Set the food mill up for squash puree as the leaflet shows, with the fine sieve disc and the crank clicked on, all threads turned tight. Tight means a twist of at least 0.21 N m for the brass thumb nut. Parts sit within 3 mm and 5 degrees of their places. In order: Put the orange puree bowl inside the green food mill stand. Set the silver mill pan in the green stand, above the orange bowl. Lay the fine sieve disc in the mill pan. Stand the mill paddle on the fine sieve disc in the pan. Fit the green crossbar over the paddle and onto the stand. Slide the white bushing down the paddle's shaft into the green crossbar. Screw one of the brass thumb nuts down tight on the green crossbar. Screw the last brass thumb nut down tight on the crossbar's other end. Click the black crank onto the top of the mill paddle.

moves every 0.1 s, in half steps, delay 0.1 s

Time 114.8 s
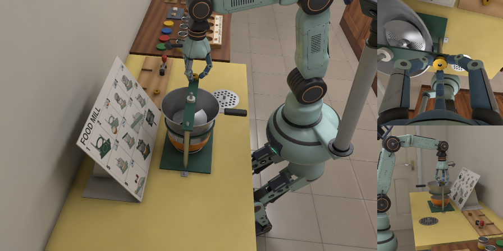C546 R511664473499600500524500597033t500475647i521512646m479512647e597595486

R500500500500384498500i501500501
R500500500500384498500
R500500500500384500500
R500500500500384500500
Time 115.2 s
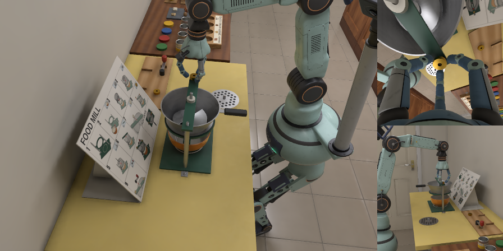C546 R511664473500600500441500581034t500475647i522513647m478512647e597595486

R500500502502384500500
R500500500502384500500
R500500500500382498500
R500500500500382498500
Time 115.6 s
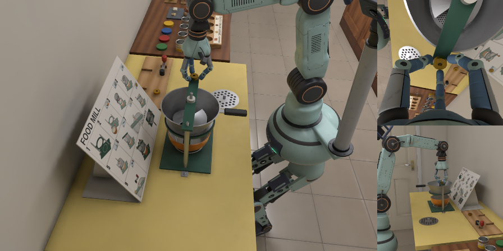C546 R511664473499600500401499516034t500475647i522513647m478512647e598594486

R500500500502384500500
R500500500502382500500
R500500500500384500500
R500500500500384498500
